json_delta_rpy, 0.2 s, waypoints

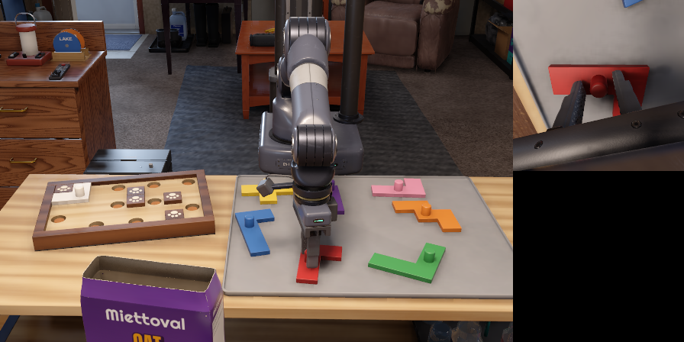R 703 9 890, 0 0 -100, -98 -18 0, 36. Base. Camera 1685 -47 1548, -90 -4 -44, -4 100 -1

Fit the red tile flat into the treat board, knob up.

{"arm": {"position": {"x": 0.0, "y": -0.6, "z": -0.8}, "grip": 0.00}, "base": {"forward": 0.0, "left": -0.1, "turn_left": 0.0}}
